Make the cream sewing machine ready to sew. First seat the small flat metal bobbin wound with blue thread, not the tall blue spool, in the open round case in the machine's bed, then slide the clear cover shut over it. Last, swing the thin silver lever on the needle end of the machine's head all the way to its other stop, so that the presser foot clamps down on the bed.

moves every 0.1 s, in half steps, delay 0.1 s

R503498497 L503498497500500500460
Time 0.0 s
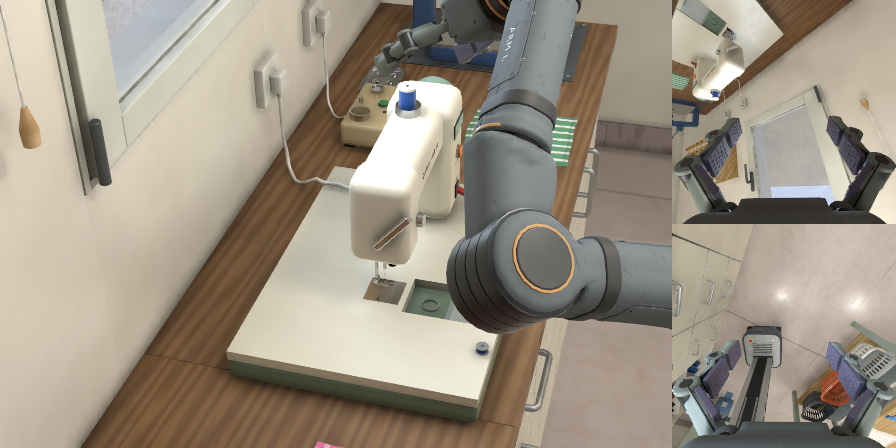C536 R681733608500600500599500516106e694702532 L516642524448571547421481442106e529643429

L503512503504492496460
L503534511510478488460
L504562524519464479500
L505586537526450472460
L507598545532446470460
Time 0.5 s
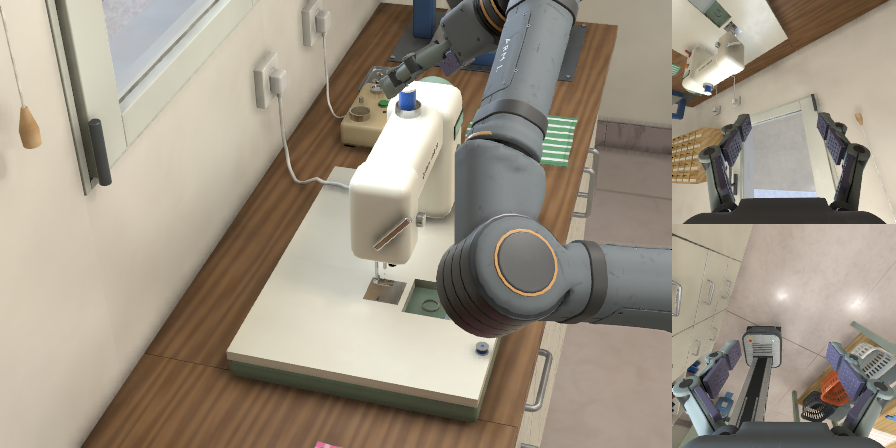C536 R681733608500600500599500516106e694702532 L516652529447572545433496426072e526651436

L510600546533444468468e478600573
L515590539533450471500e488566545
L518574530529460475500e495548530
L516558523523468481500e498568535
L517550517522472482500e500584547
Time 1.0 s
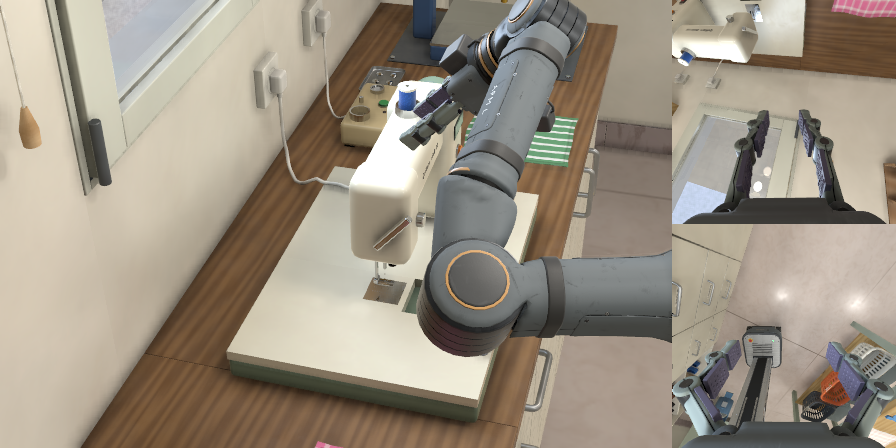C536 R681733608500600500599500516106e694702532 L519671539447573542466527410040e523666447

L516560523525468479500e505588543
L519580532533460474500e515588539
L525594537539452468500e522604540
L527600537540448464500
L529598533542448463500
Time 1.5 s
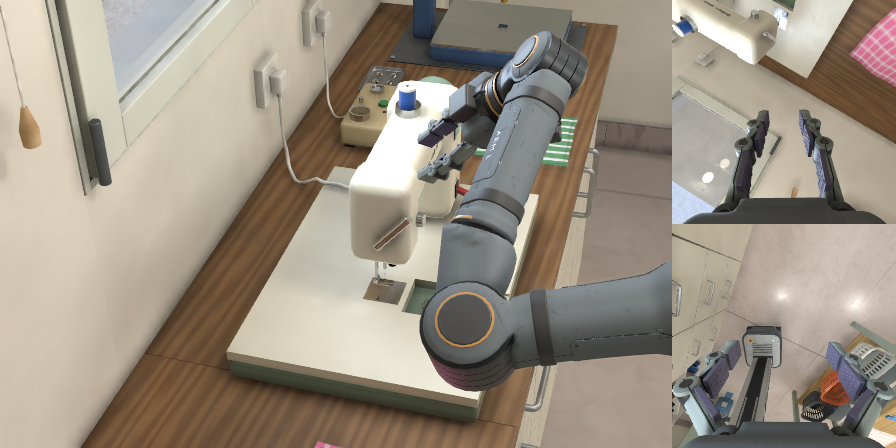C536 R681733608500600500599500516106e694702532 L523690547449574544505554416040e526688456

L530596529542446463500
L529594525542446463500
L528594523539446463500
L525594520539444463500
L525596518538444464500
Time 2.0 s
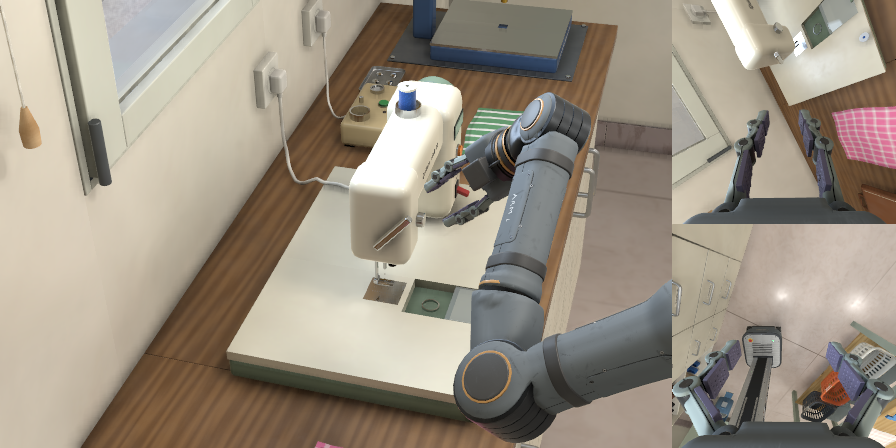C536 R681733608500600500599500516106e694702532 L529713554451574546554567449040e539711459

L524596516539442466500
L522596512538442467500
L522596509535440467500
L524598508536440468500
L524600508536440468500
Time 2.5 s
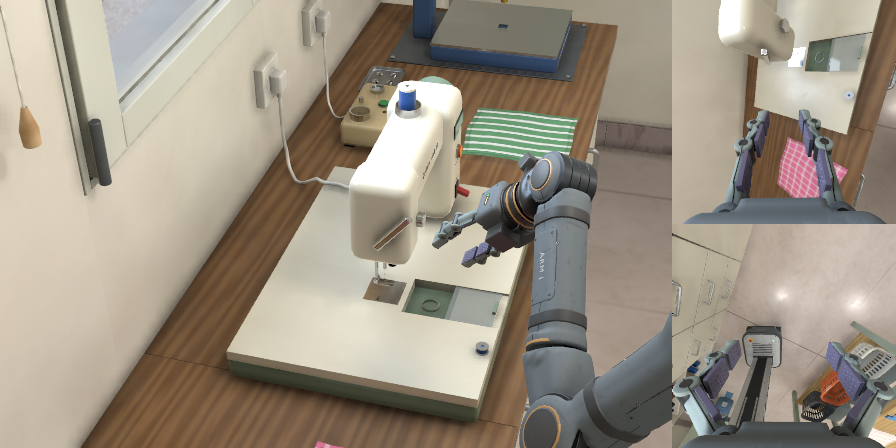C536 R681733608500600500599500516106e694702532 L534736557450574544583556501040e558729459

L527602508538440470500
L530602508539440471500
L534602509539440471500
L541602511540442473500
L546602517542444471500
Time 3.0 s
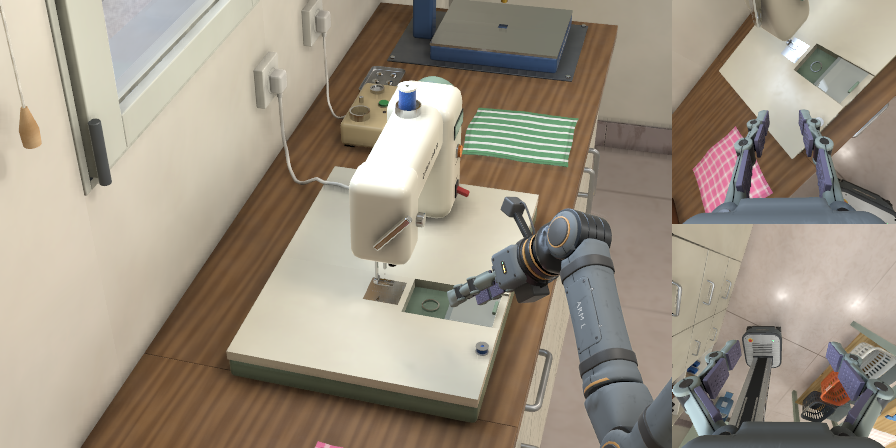C536 R681733608500600500599500516106e694702532 L540760560446573541579527555040e580738458

L548594518540450473500
L542574515534460478500
L529546511524474485500
L515522505
hold
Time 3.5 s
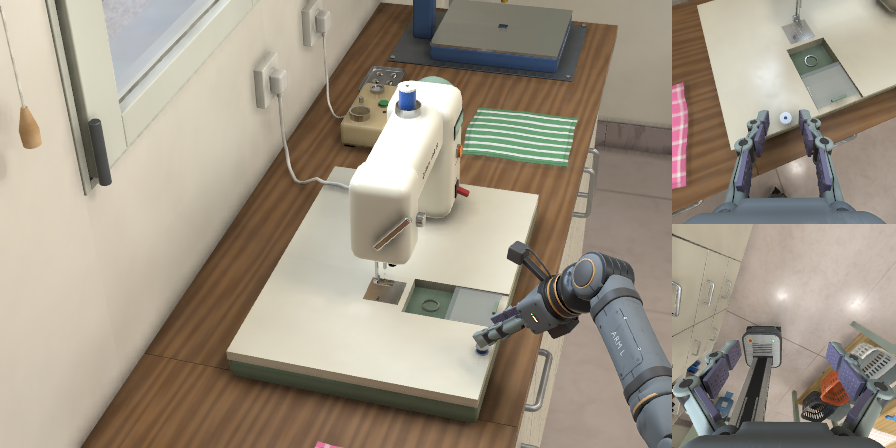C536 R682733608500600500599500516106e694702532 L548775563445572543562501579040e593740459

hold
hold
hold
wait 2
L500494497
hold
